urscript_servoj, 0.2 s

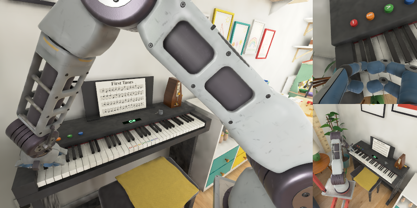R joints -13 44 102 101 -21 47, 999 62 763, 53 -25 -81, -71 -66 -26, 0, tips 0 0 147, 18 12 109, -18 11 108, -18 -11 108. Torso joints 300. Base. Camera 496 288 1189, 31 -86 -40, -93 -37 6
servoj([-0.2219, 0.7713, 1.7801, 1.7579, -0.3742, 0.8247])
rq_move(255)
set_thumb([0.000, 0.000, 0.147])
set_index([0.018, 0.012, 0.109])
set_middle([-0.018, 0.011, 0.108])
set_ring([-0.018, -0.011, 0.108])
set_torso([0.300])
set_base([0.000, 0.000, 0.0000])

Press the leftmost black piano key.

servoj([-0.2135, 0.6987, 1.8225, 1.7384, -0.3703, 0.8425])
